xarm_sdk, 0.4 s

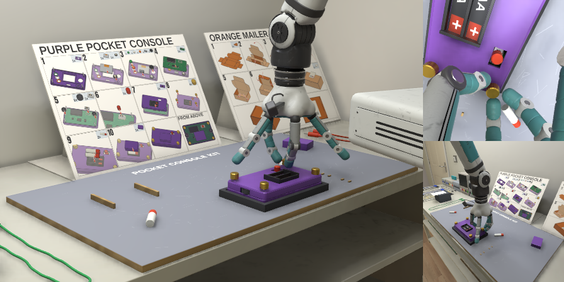R 458 123 61, 0 0 -100, 96 -28 0, 22, tips 0 -19 147, 109 -35 133, 11 15 147, -11 15 147, -110 -36 132. Base. Camera -617 859 424, 86 -45 -25, -46 -89 2
arm.set_servo_cartesian([457.9, 123.1, 61.0, 179.9, 0.1, 73.5])
arm.set_gripper_position(117)
arm.move_thumb(0.0, -18.8, 146.8)
arm.move_index(108.9, -35.4, 132.7)
arm.move_middle(11.1, 15.2, 146.9)
arm.move_ring(-11.3, 15.5, 147.2)
arm.move_little(-110.4, -35.7, 131.5)
base.move(0.0, 0.0, 0.0)

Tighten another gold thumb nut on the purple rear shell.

arm.set_servo_cartesian([457.4, 122.8, 61.1, 180.0, 0.1, 121.0])
arm.move_thumb(0.0, -19.0, 146.8)
arm.move_index(113.8, -36.5, 128.0)
arm.move_middle(11.2, 15.3, 146.9)
arm.move_ring(-11.0, 15.6, 147.3)
arm.move_little(-113.1, -36.6, 128.8)
base.move(-0.1, 0.1, 0.0)
